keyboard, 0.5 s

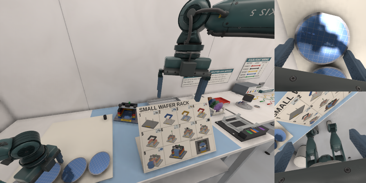R 136 146 271, 0 100 0, 98 0 -21, 110. L -374 489 196, -7 100 1, 12 0 99, 98. Base. Camera 522, 0 44 90, 100 0 0

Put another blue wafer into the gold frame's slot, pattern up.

L> d68 r17 w70 e23 l1 x3
